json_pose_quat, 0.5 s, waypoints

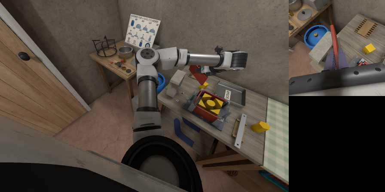R 836 -142 1053, 63 34 -70, 50 -87 3, 9. Base. Camera 241 24 1433, 59 20 -79, 32 -95 0
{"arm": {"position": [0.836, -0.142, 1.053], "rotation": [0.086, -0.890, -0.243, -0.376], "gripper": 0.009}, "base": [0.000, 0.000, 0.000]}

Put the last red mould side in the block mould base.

{"arm": {"position": [0.766, -0.305, 1.011], "rotation": [-0.019, -0.923, 0.037, -0.383], "gripper": 0.000}}
